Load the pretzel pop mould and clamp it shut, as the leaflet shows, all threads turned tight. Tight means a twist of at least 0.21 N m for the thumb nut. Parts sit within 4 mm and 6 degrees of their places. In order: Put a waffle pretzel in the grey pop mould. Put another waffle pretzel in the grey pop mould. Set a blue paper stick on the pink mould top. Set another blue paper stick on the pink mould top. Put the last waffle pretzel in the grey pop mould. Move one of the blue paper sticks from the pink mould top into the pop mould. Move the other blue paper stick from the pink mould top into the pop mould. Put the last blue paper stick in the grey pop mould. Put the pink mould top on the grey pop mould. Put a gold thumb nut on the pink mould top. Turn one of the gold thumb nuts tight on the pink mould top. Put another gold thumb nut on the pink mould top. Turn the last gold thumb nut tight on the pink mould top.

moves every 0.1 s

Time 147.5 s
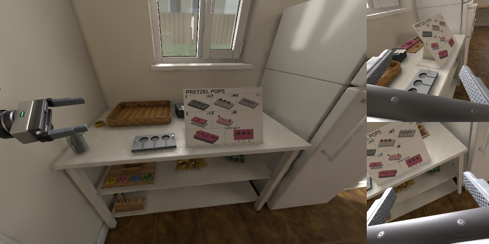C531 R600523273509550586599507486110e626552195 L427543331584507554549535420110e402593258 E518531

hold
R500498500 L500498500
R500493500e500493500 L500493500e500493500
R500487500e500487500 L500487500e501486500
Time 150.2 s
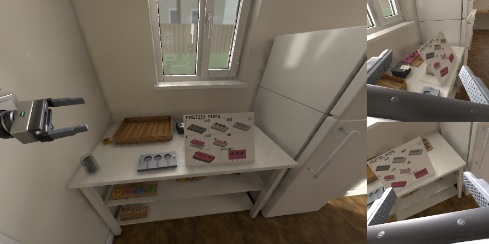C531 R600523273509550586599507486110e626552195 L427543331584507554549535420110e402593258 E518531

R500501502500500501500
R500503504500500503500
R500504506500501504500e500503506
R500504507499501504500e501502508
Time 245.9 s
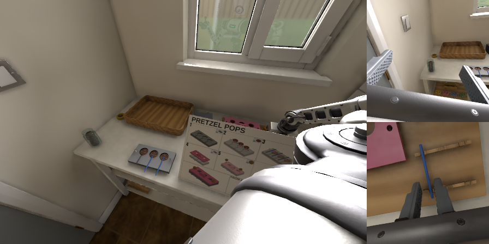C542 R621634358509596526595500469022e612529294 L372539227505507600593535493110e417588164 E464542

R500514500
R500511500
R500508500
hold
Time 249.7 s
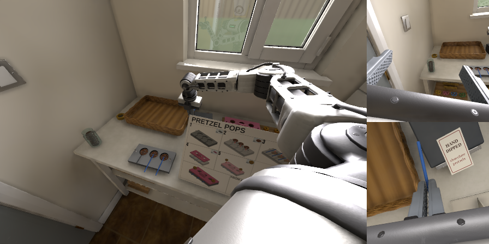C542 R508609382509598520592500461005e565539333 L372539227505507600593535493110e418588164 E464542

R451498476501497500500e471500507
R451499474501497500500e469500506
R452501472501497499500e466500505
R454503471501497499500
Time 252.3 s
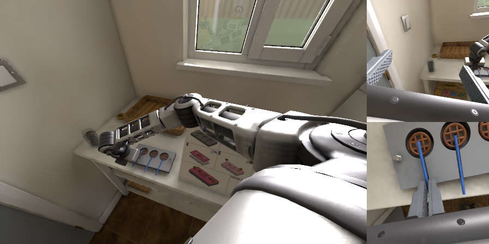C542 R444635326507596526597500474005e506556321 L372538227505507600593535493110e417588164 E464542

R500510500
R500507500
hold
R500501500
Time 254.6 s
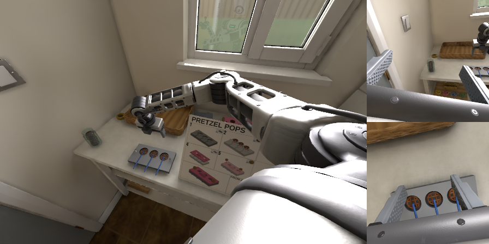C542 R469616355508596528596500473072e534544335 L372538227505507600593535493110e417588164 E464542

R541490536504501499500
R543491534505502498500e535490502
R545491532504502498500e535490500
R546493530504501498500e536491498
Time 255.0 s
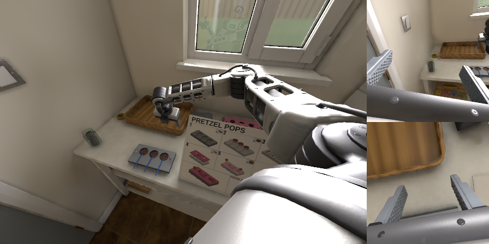C542 R487612370510594533596500471072e549540336 L372539227505507600593535493110e418588164 E464542

R548494528505501499500e537494496
R549495525505501499500e537495494
R551496523504501498500e536494492
R552498520504501498500
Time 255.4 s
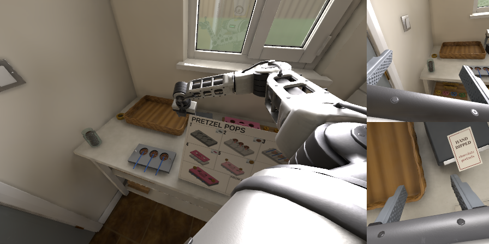C542 R508610381513591539595500470072e565537334 L372538227505507600593535493110e417588164 E464542

R553499517505501498500
R554501513505500498500
R554502510505500498500
R554503508505500499500
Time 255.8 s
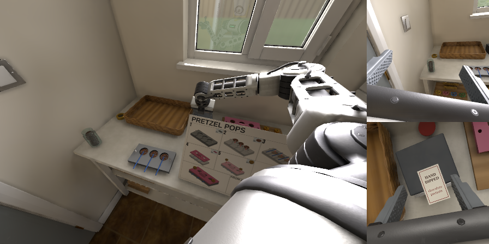C542 R531610387515588545595500469072e581536327 L372538227505507600593535493110e417588164 E464542

R554504506504501499500
R555505504504501498500
R555506503505500498500
R555508502505500498500
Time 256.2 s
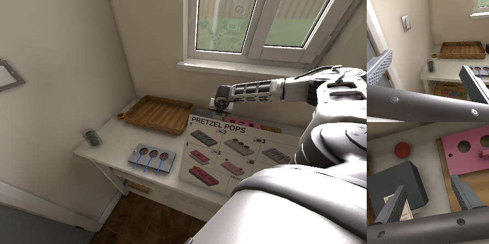C542 R555612389517584551595500469072e595536317 L372538227505507600593535493110e417588164 E464542

R554508501505500498500
R554509501504500498500
R554510500504500499500
R550511500
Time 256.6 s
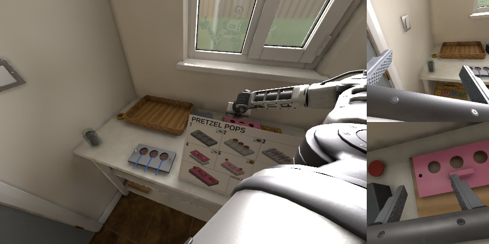C542 R578616390519580556595500469072e603534308 L372538227505507600593535493110e417588164 E464542

R545511500
R535510501
R524508501
R512504501
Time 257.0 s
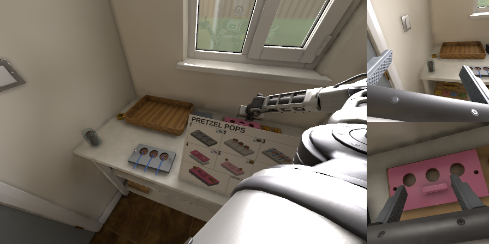C542 R593620390519580557595500469072e606534305 L372538227505507600593535493110e417588164 E464542

R504501500
hold
hold
R500510501
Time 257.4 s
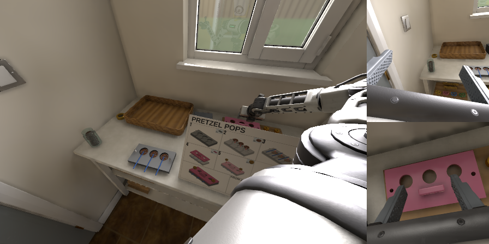C542 R595621390519580557595500469072e606534305 L372538227505507600593535493110e417588164 E464542

R500520503
R501525503
R500523502
R500519500
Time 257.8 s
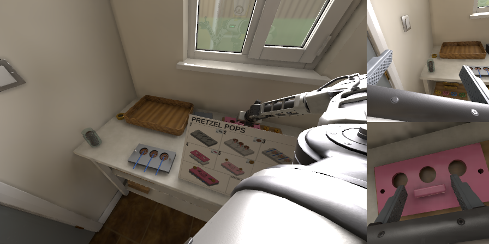C542 R595631391519580557595500469072e602536310 L372538227505507600593535493110e417588164 E464542

R500515500
R500512500
R500508500
R500504500
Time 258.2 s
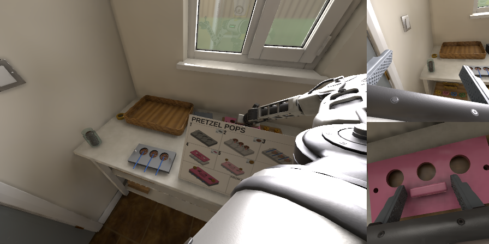C542 R595635391519580557595500469072e599538313 L372538227505507600593535493110e417588164 E464542

R500501500
hold
hold
R500500500500500499460
R500500500500500499460
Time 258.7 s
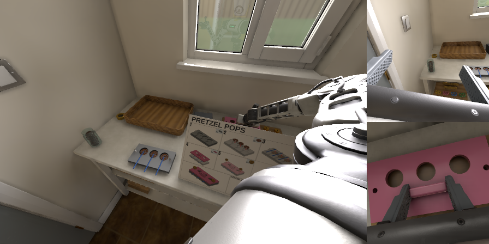C542 R595635391519580557595499469055e599539313 L372538227505507600593535493110e417588164 E464542

R500500500500500500460
R500500500500500500490
R500500500500500500490
R500500500500500500490
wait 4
R500490500
R500479501
R497466504
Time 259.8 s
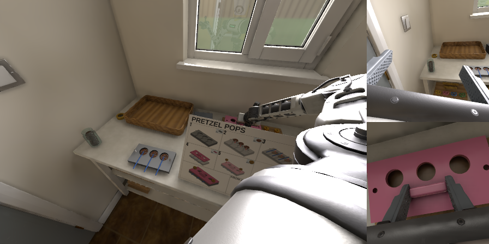C542 R595631391519580557595500469055e601537311 L372538227505507600593535493110e417588164 E464542

R492459507500501500500
R482459514499501501500
R473465520498501501500
R464472524497501501500
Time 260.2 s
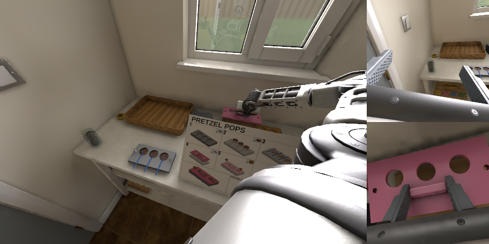C542 R588615396519581555595500467055e603535309 L372538227505507600593535493110e417588164 E464542

R459478524497502501500e479501524
R455484521496502502500e474500527
R454488519496502502500e471499528
R452491517496502502500
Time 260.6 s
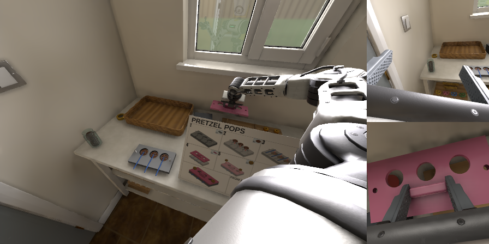C542 R569609405519585549594500465055e592536320 L372539227505507600593535493110e418588164 E464542

R451491515496502502500
R450494511495502502500
R449495509495502502500
R448496506495502502500
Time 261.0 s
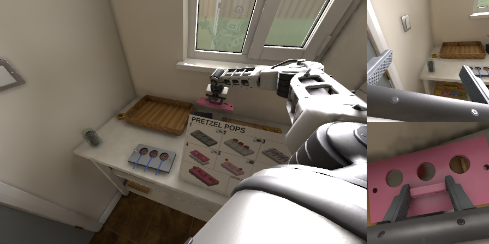C542 R548605411518589542592500462055e576536330 L372538227505507600593535493110e417588164 E464542

R448496504495501502500
R448497501496501502500
R448498499497501502500
R448498496498501501500
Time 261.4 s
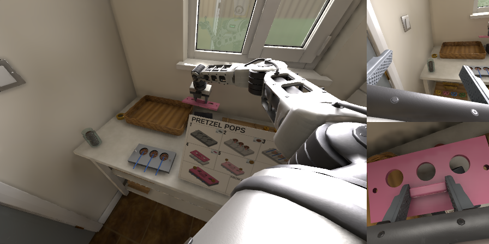C542 R525604411516592535592500460055e558537335 L372538227505507600593535493110e417588164 E464542

R448498494498501501500
R448499492
R449500489
R451500486501499500500
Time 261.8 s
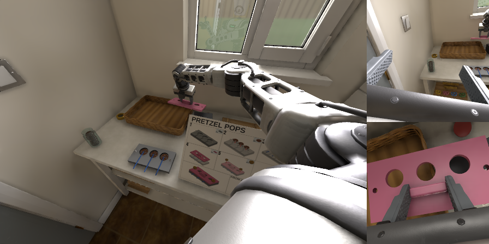C542 R503604408515593533591500459055e541538336 L372538227505507600593535493110e417588164 E464542

R451500483501498500500
R453501480502498499500
R454502477503498499500e472499496
R456504474504498499500e475498495
